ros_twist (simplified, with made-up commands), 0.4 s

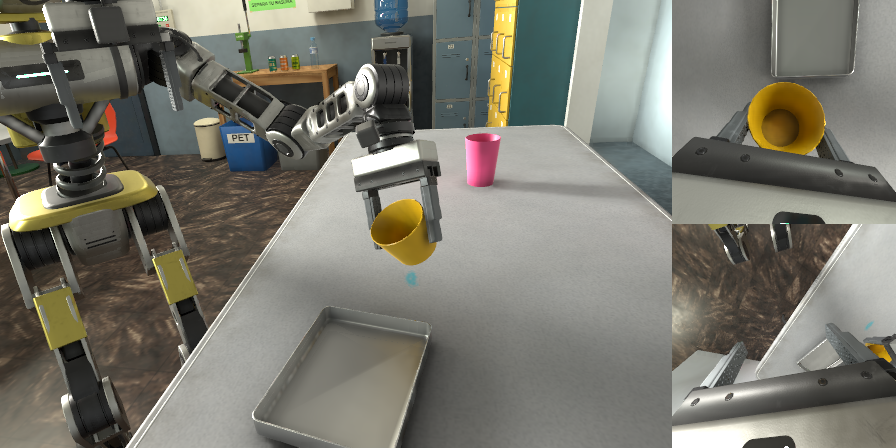R 397 74 1043, 0 0 -100, 0 100 0, 110. L 611 343 847, 41 -17 -89, -87 -37 -33, 75. Camera 1009 -10 1122, -77 47 -42, 55 83 -8

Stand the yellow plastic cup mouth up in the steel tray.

right_twist: {linear: {x: 0.000, y: 0.000, z: 0.000}, angular: {x: 0.00, y: 0.00, z: 0.00}}
right_gripper: {position: 0.110}
left_twist: {linear: {x: 0.074, y: -0.151, z: -0.010}, angular: {x: -0.53, y: -0.05, z: 0.48}}
left_gripper: {position: 0.074}
